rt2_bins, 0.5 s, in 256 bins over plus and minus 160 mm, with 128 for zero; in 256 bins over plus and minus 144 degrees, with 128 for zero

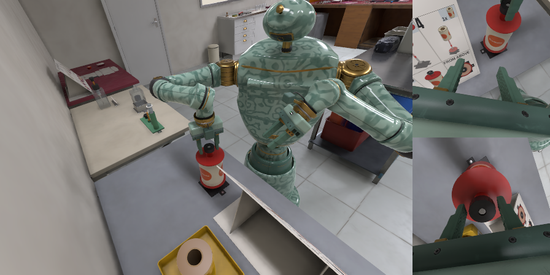R 450 -222 975, 0 1 -100, -60 80 1, 52. L 422 -12 1032, 31 -64 -70, -94 -32 -12, 56. Base. Camera 938 -3 1457, -71 -32 -63, -34 94 -10

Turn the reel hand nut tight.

0 128 128 128 128 128 144 134 128 128 128 128 128 128 125 128 128 128
